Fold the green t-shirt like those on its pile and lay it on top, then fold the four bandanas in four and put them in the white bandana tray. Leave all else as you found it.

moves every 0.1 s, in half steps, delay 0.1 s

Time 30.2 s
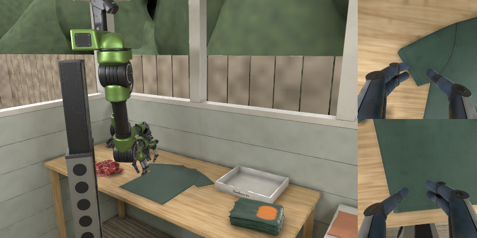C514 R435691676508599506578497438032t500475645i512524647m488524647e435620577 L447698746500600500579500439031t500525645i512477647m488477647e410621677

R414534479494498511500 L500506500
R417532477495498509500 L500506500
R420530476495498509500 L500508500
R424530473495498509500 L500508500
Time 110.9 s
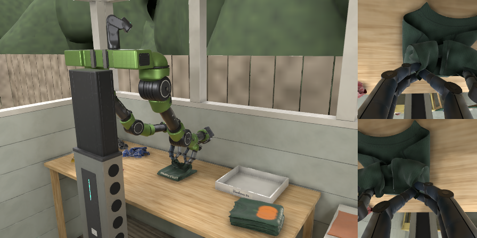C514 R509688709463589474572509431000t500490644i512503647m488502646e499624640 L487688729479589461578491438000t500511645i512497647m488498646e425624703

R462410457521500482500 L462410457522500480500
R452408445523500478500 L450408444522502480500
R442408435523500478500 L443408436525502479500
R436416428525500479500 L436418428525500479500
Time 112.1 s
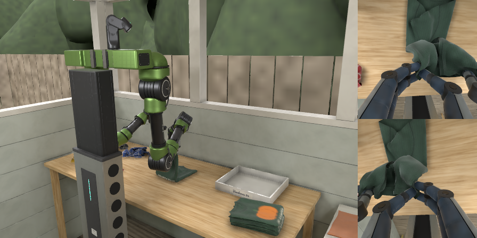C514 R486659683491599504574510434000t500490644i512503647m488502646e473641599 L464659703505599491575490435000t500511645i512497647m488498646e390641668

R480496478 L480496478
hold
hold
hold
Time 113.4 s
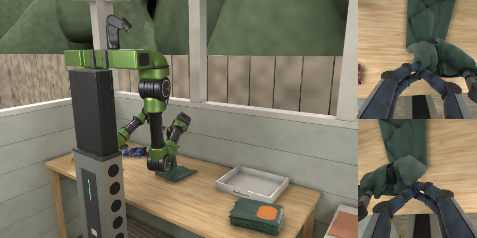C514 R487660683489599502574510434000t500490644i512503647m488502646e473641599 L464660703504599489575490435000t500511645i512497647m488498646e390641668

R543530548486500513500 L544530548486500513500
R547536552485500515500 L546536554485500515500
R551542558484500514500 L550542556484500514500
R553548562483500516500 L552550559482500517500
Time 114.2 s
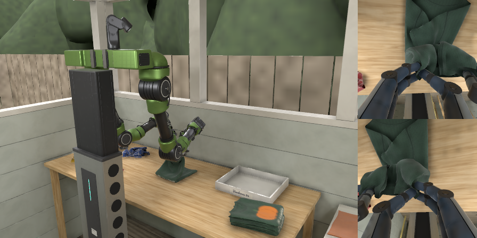C514 R502674701471594483573510432000t500490644i512503647m488502646e488635624 L480675720486594469577491437000t500511645i512497647m488498646e412635689

R541576547479500518500 L541576547479500518500
R532574537481500515500 L532574537483500516500
R527570530484500514500 L525570529484500514500
R522566523487502511500 L519566524487500511500
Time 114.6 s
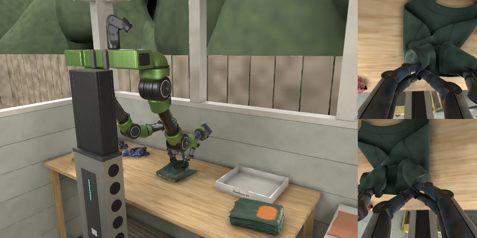C514 R508686708462588472572509431000t500490644i512503647m488502646e497626638 L486686727477588459578491438000t500511645i512497647m488498646e423626701

R517560518488500510500 L516560517488500510500
R513556514491500509500 L513556514491500509500
R510548512492500507500 L510548512492500507500
R504534505 L505534507
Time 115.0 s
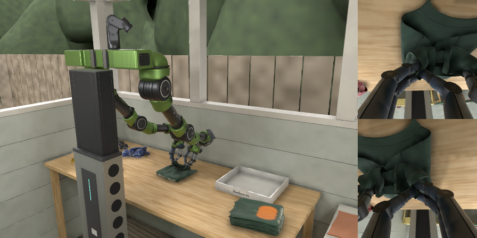C514 R510695710457584467571509430000t500490644i512503647m488502646e505615649 L488695730473584454578492438000t500511645i512497647m488498646e433616711

R502520501496500503500
L496510498499500502500
hold
hold
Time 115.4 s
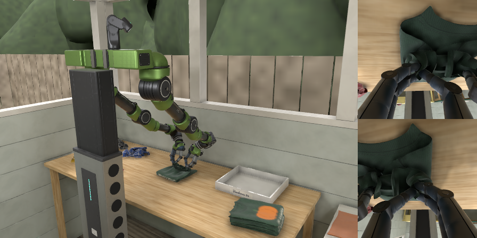C514 R511697711456583466571509430000t500490644i512503647m488502646e508609654 L488697730472583452578492439000t500511645i512497647m488498646e436611714

R498500499 L498500499
hold
hold
hold
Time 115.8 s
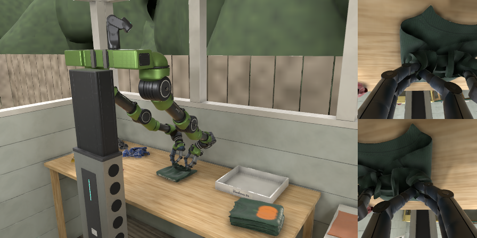C514 R511697711456583466571508430000t500490644i512503647m488502646e509608654 L488697730471583452578492439000t500511645i512497647m488498646e437610715

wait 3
R499500497t500518491i500485492m500487493 L497500501501500498500t500481490i500515491m500514492
R502500496501500498500t500506496i500498496m500499497 Lt500493495i500502496m500501496
R502500496504500497500t500492500i500514499m500515500 L495500504504500497500t500508500i500486500m500485500
R505500496505500496500t500485502i500518500m500518501 L495500504504500497500t500514501i500482500m500479500
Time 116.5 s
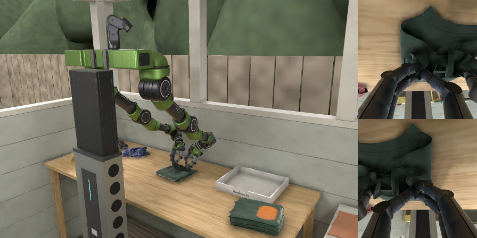C514 R511697711456583466571508430000t500490644i512504646m488503646e508609654 L488697730472583453578492439000t500511644i512496646m488497646e436610714

R506500494505500496500t500483503i500520501m500521501 L493500505505500496500t500516502i500479501m500479501
R506498494505500496500t500490502i500512501m500512501 L493500505505500496500t500510502i500488501m500488501
R506500494505500496500 L494500508505500496500t500503501m500496501
R507500495505500496500i500501500m500501500 L494500508505500496500i500499500
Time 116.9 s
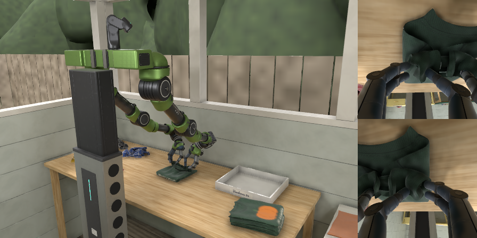C514 R512697710458585468571509430031t500475646i512523646m488523646e507613650 L488697731473585455578492438032t500525645i512477647m488476646e434614713

R507500495505500496500t500501500 L494500508505500496500m500501500
R507500495505500496500 L494500506505500496500
R505500496 L494500503505500496500
R505500496504500497500 L495500504
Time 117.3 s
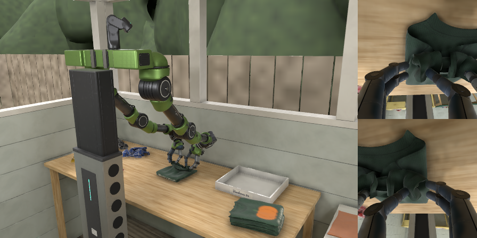C514 R513697710460587470571509431032t500475646i512524646m488524647e505616647 L487697733475587457578491438032t500525646i512476647m488476647e432616711

hold
hold
hold
hold
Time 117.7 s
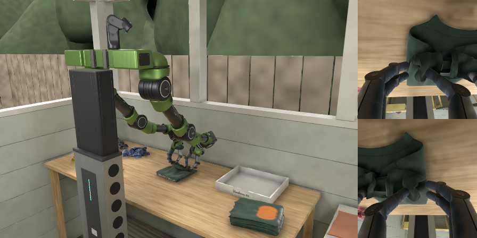C514 R514697709461587471572509431031t500475646i512524646m488524646e505618646 L487697734476588458578491438032t500525646i512476647m488476647e430617711

R507500504506500494500 L502498508506500494500
R515498510510500490500 L507498517512500490500
R524496515516500486500 L511494526516500486500
R528492519521500482500 L514492530520500483500
R531488519525500479500 L514488533523500478500
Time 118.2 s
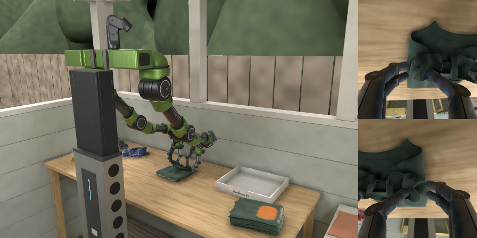C514 R517697711465591476572509431031t500475646i512524646m488524646e504620644 L488697736481591463578491437032t500525646i512476647m488476647e428620709

R531486519526500477500 L514486533526500477500
R529480518527500476500 L513480532527500476500
R526476516527500476500 L512476529529500475500
R522472514527500476500 L510472524527500476500
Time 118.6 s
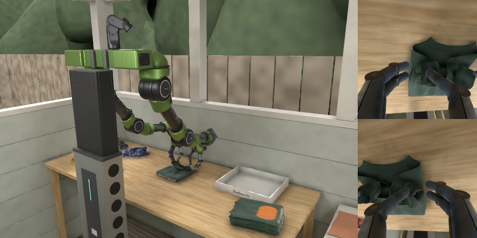C514 R522694714477597489573510433031t500475646i512524646m488524646e500625638 L491694742492597475576490436032t500525646i512476647m488476647e423625705

R519470512526500477500 L508468520526500477500
R514470507522500480500 L505468516522500480500
R511472506520500483500 L503472511520500483500
R505480503513500489500 L501480507
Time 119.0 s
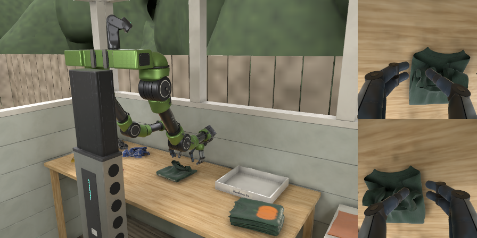C514 R525690717487599500574510434031t500475646i512524646m488524646e498628633 L492690745502599487575490435032t500525646i512476647m488476647e419628701

R502488501
hold
L500500500501500498500
hold
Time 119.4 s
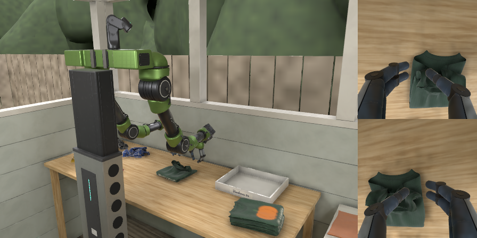C514 R526688717492599506575510434031t500475646i512524646m488524646e496630631 L493688746507600493575490434032t500525646i512476647m488476647e417630698

hold
R484496492503500499500t500505500i500496500m500496500 L496498482501500498500t500495500i500504500m500504500
R469494486504500497500i500495500m500495500 L491496466504500497500t500494500i500505500m500505500
R455494478505500496500t500505500 L489494449505500496500t500494500i500505500m500505500
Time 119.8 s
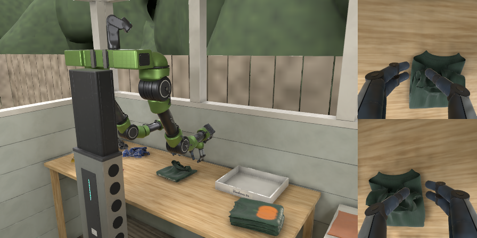C514 R525688717492599506575510434028t500478646i512523646m488522647e496630630 L493688746508599493575490434028t500523646i512477647m488478647e417630698

R446494474506500494500t500505500i500495500m500495500 L483494441505500496500t500494500i500505500m500505500
R442496469506500494500t500505500i500495500m500495500 L480494435506500494500t500494500i500505500m500505500
R438496463507500495500t500505500i500495500m500495500 L475496432506500494500t500494500i500505500m500505500
R436500455508500493500t500505500i500495500m500495500 L466500428508500493500t500494500i500505500m500505500
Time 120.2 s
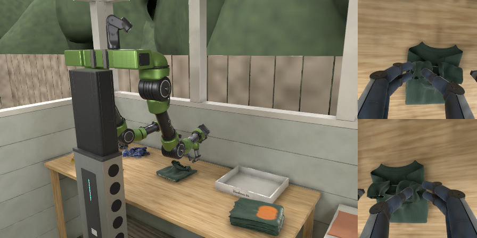C514 R516687712495599510575510435014t500484646i512516647m488516647e488635622 L490686736511599497574490434013t500514646i512484647m488484647e410636688

R435500447509500491500t500505500i500495500m500495500 L458500426508500493500t500494500i500505500m500505500
R433506438509500491500t500505500i500495500m500495500 L447506424509500491500t500494500i500505500m500505500
R434510433511500492500t500505500i500495500m500495500 L442510426510500490500t500494500i500505500m500505500
R443518436511500492500t500505500i500495500m500495500 L442516435510500490500i500505500m500505500
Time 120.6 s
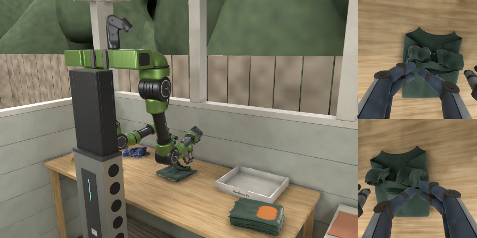C514 R507687704500599515575510435003t500490646i512511647m488510647e479640609 L483687725515599502574490434001t500507646i512490647m488490647e399640677

R452522445511500492500t500505500i500495500m500495500 L449522443509500491500i500505500m500505500
R465532459509500491500t500503500i500495500m500495500 L461532459508500493500i500503500m500502500
R475542471t500506497i500496498m500496498 L473542470507500495500t500494497i500504498m500505498
R483550482505500496500t500513493i500490495m500490495 L483552482507500495500t500489494i500508496m500508496
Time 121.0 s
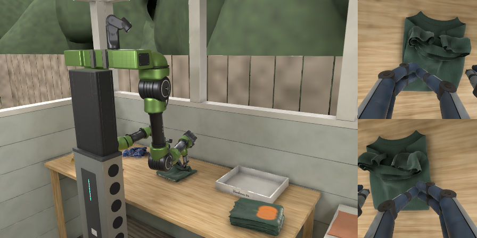C514 R501690697504598520576510436000t500494646i512506647m488506647e474641599 L477690717519598506574490433000t500505646i512493647m488493647e391641669

R488554489505500496500t500519490i500486493m500486493 L489554487t500483490i500513493m500513493
R492542494t500514493i500489495m500489495 L494542494t500486492i500511495m500511495
Rt500506497i500495498m500495498 Lt500494497i500505498m500506498
Rt500499500i500500501m500499500 L498512499t500501500i500500501m500501500
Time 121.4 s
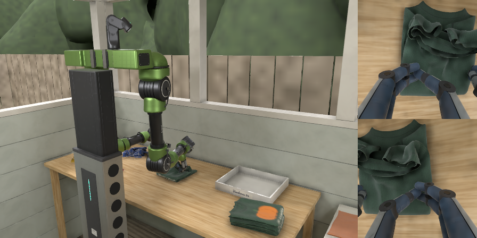C514 R499698695506597522576510436000t500499644i512504645m488504645e471641595 L476698716521597509574490433000t500501643i512496645m488496646e387641665

Rt500499500m500500501 Li500499500m500499500
Lt500501500
Rm500499500
R500502500m500499499 Lt500499500m500501500
R506502506499500502500 L505500507
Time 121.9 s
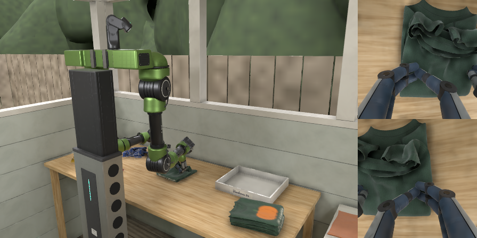C514 R499698695506597522576510436000t500496644i512505646m488505647e471641594 L476698716521597509574490433000t500503644i512494646m488494646e387641665

R515502515i500499499 L513502514497500501500i500501500
R522502523496500503500 L522502523
R525502529496500503500 L526504527496500503500
R528502533495500504500 L530502534496500503500
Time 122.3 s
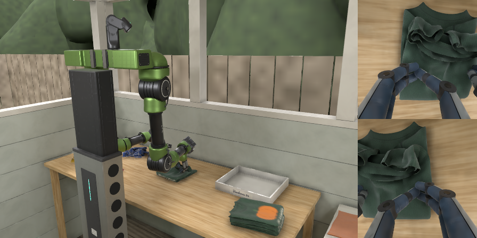C514 R502698698505598521576510436000t500496644i512505646m488505646e473641599 L478698719520598507574490433000t500503644i512494646m488494646e390641668

R531502535 L531502535495500504500
R534504538495500504500 L534502538495500504500
R538504540495500504500t500510496i500493497m500493497 L537502542495500504500
R540502544494500503500t500517490i500487493m500486493 L538502543495500504500t500497500
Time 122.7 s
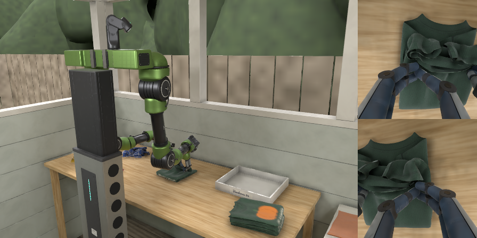C514 R506699703503598519576510435000t500496644i512505646m488505646e477641604 L483699723518598505574490433000t500503644i512494646m488494646e395641673

R540502544493500505500t500520488i500484492m500484492 L537502545494500506500t500489496i500507497m500507497
R538500543 L537502542494500506500t500482490i500513494m500514493
R536502539494500506500 L535502541493500505500t500480487i500516492m500517491
R532500537495500504500 L532502537494500503500i500516492
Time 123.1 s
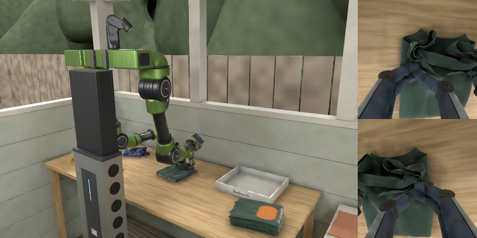C514 R512699710500599515575510435000t500500642i512503645m488503645e482638614 L488699730515599502574490434000t500499644i512495646m488495646e403639681

R530500534495500504500 L530500534495500504500
R527500530495500504500 L527500530495500504500
R523500526495500504500 L523500526t500483490
R516500517t500514492i500488494m500487494 L516500517
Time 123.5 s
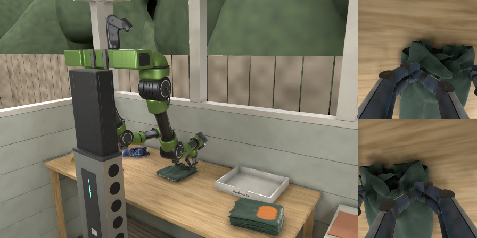C514 R517699715497599513575510435000t500500642i512503645m488503645e487635622 L493699736513599499574490434000t500498643i512496645m488496645e410636688

Rt500508495i500493496m500493496 L508500511499500502500
Rt500502499i500498499m500498499
Rt500497501i500502501m500502501
hold
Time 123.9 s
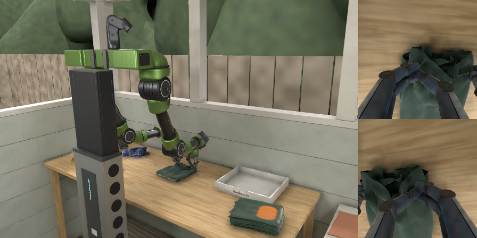C514 R518699717496599511575510435000t500498644i512505646m488505646e490634626 L495699737512599498574490434000t500498643i512496645m488496645e413634691

Rt500498500m500501500
Rt500499500
Lt500491494i500510495m500510495
Lt500489494
Lt500483489i500515492m500515492
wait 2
Lt500489492i500511494m500512494
Lt500493495i500508496m500508496
Lt500498497i500504498m500504498
L498500499t500503500i500499500m500499500
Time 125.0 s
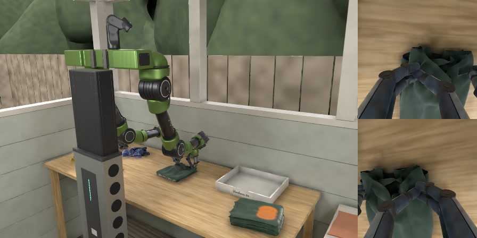C514 R518699717496599511575510435000t500497643i512505646m488505646e490634625 L495699738512599498574490434000t500500643i512496645m488496645e413634691

R491494491 L491492500t500504501i500498501m500498501
R483488482 L486482501i500498501
R473482474 L477474506t500493497i500504498m500504498
R465478472 L471468507t500484492i500511494m500511494
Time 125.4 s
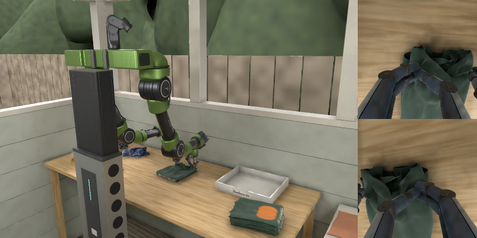C514 R517698715496599512575510435000t500497643i512505646m488505646e489634624 L494697738512599498574490434000t500503643i512495646m488495646e413634690

R459482476 L467470514t500480489i500515492m500515492
R455488483 L465474520t500489493i500510495m500511495
R447494492 L464478529t500497498i500505498m500505498
R442498503 L465482536t500504501i500500501m500500501
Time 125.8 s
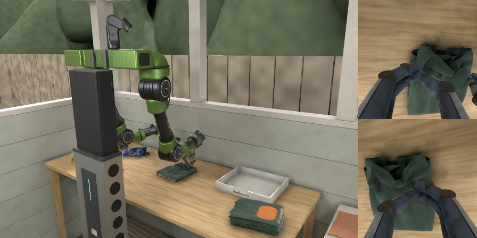C514 R511695712497599512575510435000t500497643i512505646m488505646e485637619 L489693740512599498574490434000t500499641i512496645m488496645e410635690

R443502513 L467486541t500505502i500497501m500498501
R451508519 L470490543
R463516523m500499500 L473494542
R474524523 L478496538
